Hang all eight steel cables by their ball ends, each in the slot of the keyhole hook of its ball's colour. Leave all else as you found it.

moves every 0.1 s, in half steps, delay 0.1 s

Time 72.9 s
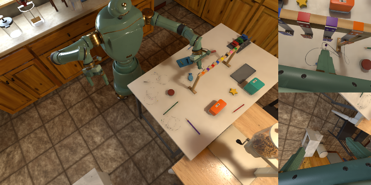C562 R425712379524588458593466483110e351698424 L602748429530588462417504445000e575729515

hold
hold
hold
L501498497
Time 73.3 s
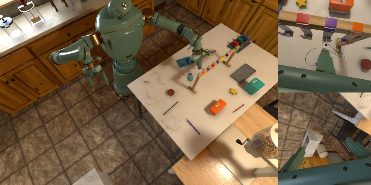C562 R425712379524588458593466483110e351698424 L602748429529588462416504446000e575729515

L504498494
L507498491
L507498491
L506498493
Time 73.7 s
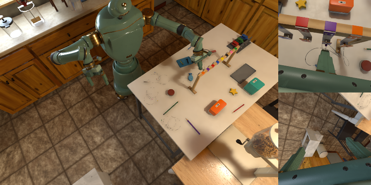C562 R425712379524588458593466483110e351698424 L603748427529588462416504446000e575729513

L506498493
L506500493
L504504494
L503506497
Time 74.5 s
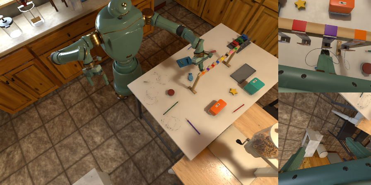C562 R425712379524588458593466483110e351698424 L604751425529588462416504446000e574729511

hold
hold
hold
L498498501498500501513
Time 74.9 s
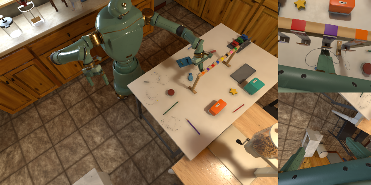C562 R425712379524588458593466483110e351698424 L604751425529588462416504446000e574730511

hold
L501500502
hold
hold
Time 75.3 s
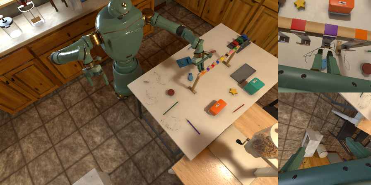C562 R425712379524588458593466483110e351698424 L604751425529587461416504446013e574730511

hold
hold
hold
hold
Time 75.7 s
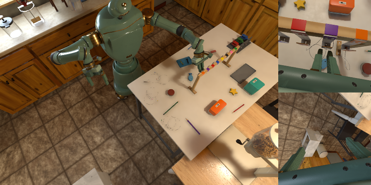C562 R425712379524588458593466483110e351698424 L604751425529587461416504446013e574730512

hold
L492496512
L482492525
L465486542500496500500
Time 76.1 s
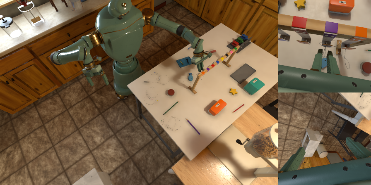C562 R425712379524588458593466483110e351698424 L603751427529587461416504446013e574730513

L451484555500490504500
L440488548496470517500
L433496536492448529500
L431500522490434534500
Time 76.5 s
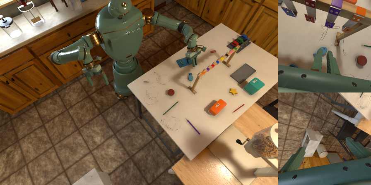C562 R425712379524588458593466483110e351698424 L592748436529588463427495432013e578730521

L434502512489426537500
L435504510490420539500
L433504510491420536500
L435504510492420534500
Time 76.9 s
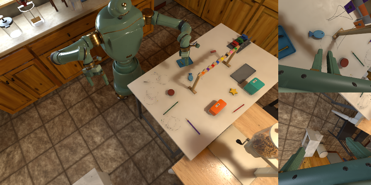C562 R425712379524588458593466483110e351698424 L577749439523592470479475406013e578725521

L435502510494418533500
L433502510495418530500
L433502510494418528500
L435502510496418528500
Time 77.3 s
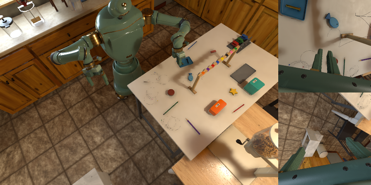C562 R425712379524588458593466483110e351698424 L563750441518596477543472415013e578718518

L435502510498416527500
L435502510499416524500
L435502510500416522500e488470477
L435502510501416519500
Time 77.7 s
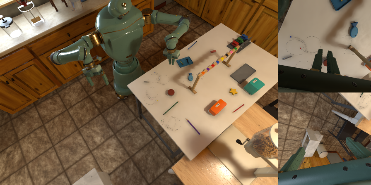C562 R425712379524588458593466483110e351698424 L548750443512598485590483460013e576710514

L435504510503416518500
L437506511502416516500
L439512510504416516500
L447534509505422513500
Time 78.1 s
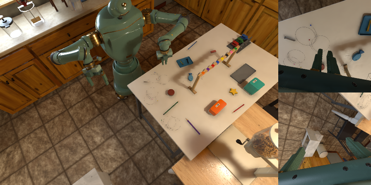C562 R425712379524588458593466483110e351698424 L534752445506600493597495523013e573702509

L459558506506434508500
L476580504505450507500e497540482
L488594503502464506500
L497594503502474504500
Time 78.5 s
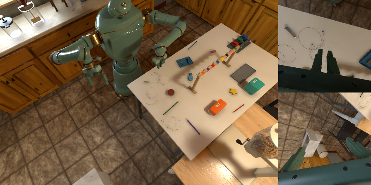C562 R425712379524588458593466483110e351697424 L526766446502600499577499564013e570704503

L499584503501482502500
L500558500501488502500
L500534500499494503500
L501516502498498501500
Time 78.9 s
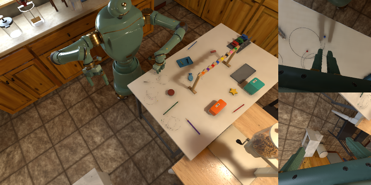C562 R425712379524588458593466483110e351697425 L526782446500600501568499573013e570714502

hold
hold
hold
L493506505500498500500
L488514507500496500500
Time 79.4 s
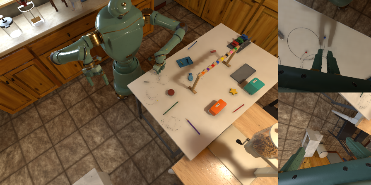C562 R425712379524588458593466483110e351697425 L526784446500600500568500573013e570716502

L488518507500496500500
L492518508500496500500
L495516504
L498512501
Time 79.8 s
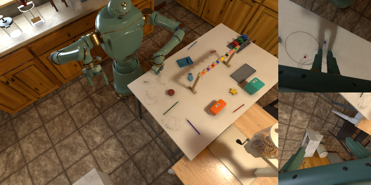C562 R425712379524588458593466483110e351697425 L524787447500600500566500575013e570718502

L498506501
L499504503
L501504502500500500497
hold
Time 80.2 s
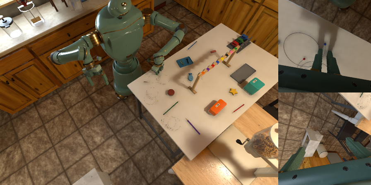C562 R425712379524587458593466483110e351697425 L524789448500600500565500576013e570718502

L501504502502500499497
hold
L501504502500500500497
hold
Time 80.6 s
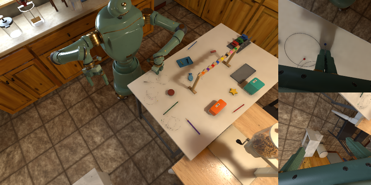C562 R425712379524588458593466483110e351697425 L524789448500600500565500576004e569718501

hold
hold
hold
hold
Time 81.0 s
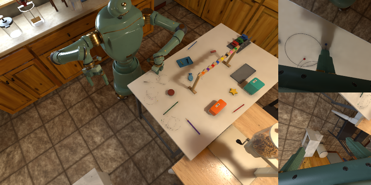C562 R425712379524587458593466483110e351697425 L524789448500600500565500576000e570719502

hold
hold
hold
hold
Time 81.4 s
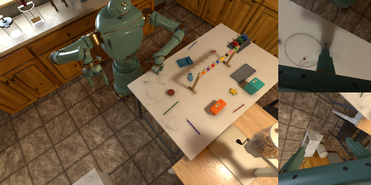C562 R425712379524587458593466483110e351697425 L524789448500600500565500576000e570719502

L501494502
L503484501500502500500
L506466500497506499500
L510446498497510497500
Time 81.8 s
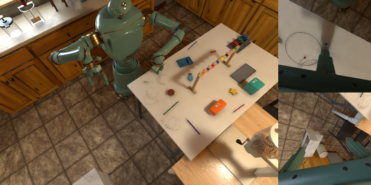C562 R425712379524588458593466483110e351697424 L524787448500600499566500575000e570718502

L514426497494514496500
L519410494491520495500
L521400493491526493500
L523394493490530491500
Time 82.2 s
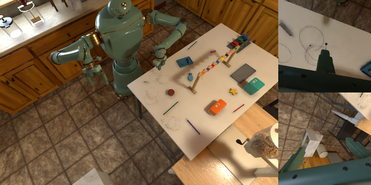C562 R425712379524588458593466483110e351697425 L528769446503600493575502566000e572709505

L520388492489532489500
L520384490488534487500e499452520
L518380491488536486500e497454519
L518378491488536486500e492452518
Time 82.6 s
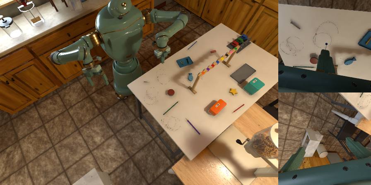C562 R425712379524587458593466483110e351698424 L532747444508598484588501547000e572697510

L516378491487536484500e490450517
L514384492489534483500e487456510
L513400490491530484500
L511418491492524486500
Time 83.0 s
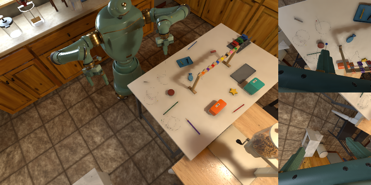C562 R425712379524587458593466483110e351698424 L536717442513595471598492519000e570687514

L507444497495516489500
L504466498498508494500
L502486499499504498500
hold
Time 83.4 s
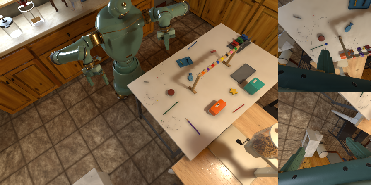C562 R425712379524587458593466483110e351698424 L538706441516593466599486508000e568681514

hold
hold
hold
hold
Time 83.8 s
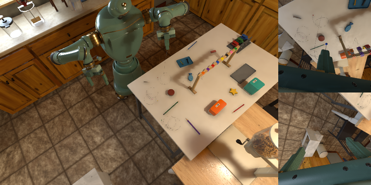C562 R425712379524588458593466483110e351698424 L538706441516593466599486508000e568681515

hold
hold
hold
hold
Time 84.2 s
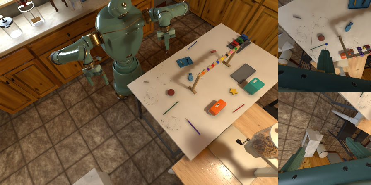C562 R425712379524588458593466483110e351698424 L538706441516593466599486508000e568681515

hold
hold
hold
hold
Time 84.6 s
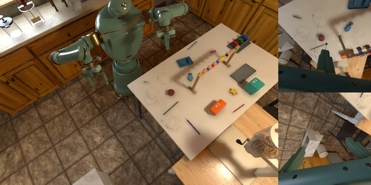C562 R425712379524588458593466483110e351698424 L538706441516593466599486508000e568681515

hold
hold
hold
L505500502499504498500
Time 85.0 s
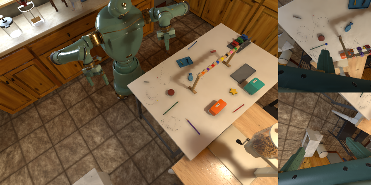C562 R425712379524588458593466483110e351698424 L538706441516593466599486508000e568681515

L510502504500510496500
L518504508501516493500
L526506511504524490500
L537508515507534484500
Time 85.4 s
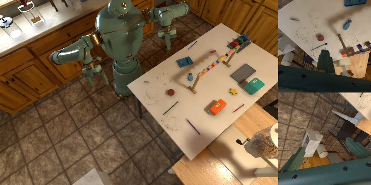C562 R425712379524588458593466483110e351698424 L541707442516592465598482498000e569683516

L544508519508542482500
L554510521509550479500
L559512523510554477500
L562512524511556474500
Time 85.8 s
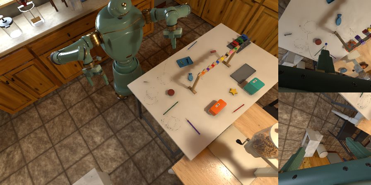C562 R425712379524588458593466483110e351698424 L550709445518592465591471469000e574690520

L564512524510558472500
L564512524510560472500e518552523
L562512524513560473500
L564514524513558473500
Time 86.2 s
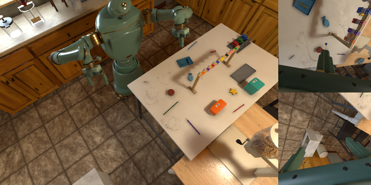C562 R425712379524588458593466483110e351698424 L566713451520591463555458428000e579700526

L564514524512556471500
L562512524514556471500
L564512524514558471500e506526530
L564512524515558472500e505528528
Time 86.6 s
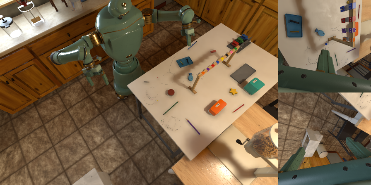C562 R425712379524587458593466483110e351698424 L580716457523590463509460409000e581709532

L561512522515556472500
L561518518515556472500
L562520514515554472500
L559526506513548473500
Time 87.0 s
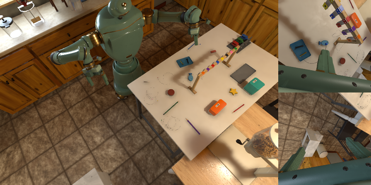C562 R425712379524588458593466483110e351698424 L593719461525589462467471410000e582717536

L555532497510544477500
L550540486509538481500
L547546478508532482500
L542552470507526484500
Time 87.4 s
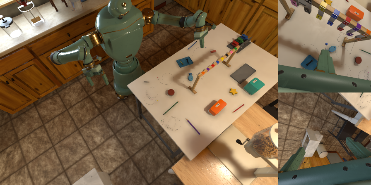C562 R425712379524587458593466483110e351698424 L607728460527588461433489427000e581727534

L537556463505520487500
L533556458504516490500
L530550457503512492500
L525542462503510492500
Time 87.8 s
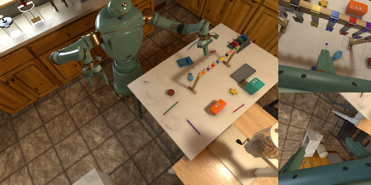C562 R425712379524588458593466483110e351698424 L615741452528588461422498438000e577737525

L521532467501508493500
L515522474500506496500
L511514480
L507504486498502496500
